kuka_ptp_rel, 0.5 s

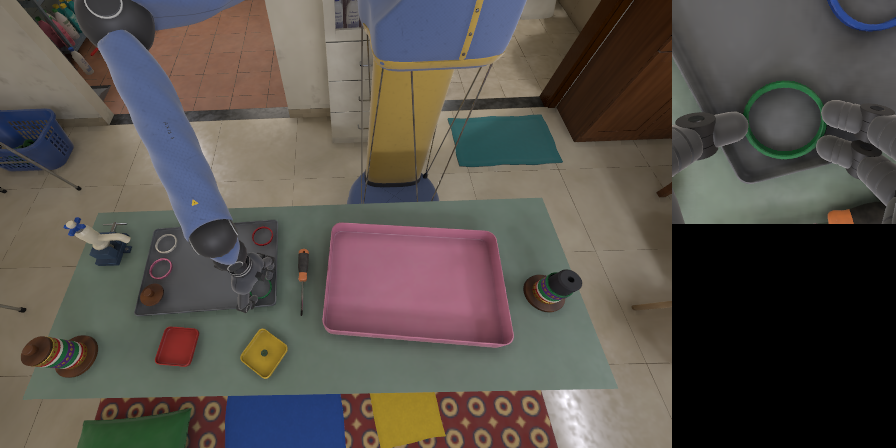R joints 90 58 -124 88 -56 1 -42, 720 -557 15, -1 0 -100, -95 31 1, 55, tips 0 -40 164, 15 38 165, -15 38 166. Torso joints 834. Base. Camera 997 -295 914, -48 -3 -88, 1 100 -4

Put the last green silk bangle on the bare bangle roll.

PTP_REL {A1 3.55, A2 1.53, A3 1.58, A4 3.69, A5 -4.58, A6 -0.15, A7 2.02}
GRIP(37.3)
SET_thumb({thumb_x 0.0, thumb_y 1.3, thumb_z -1.0})
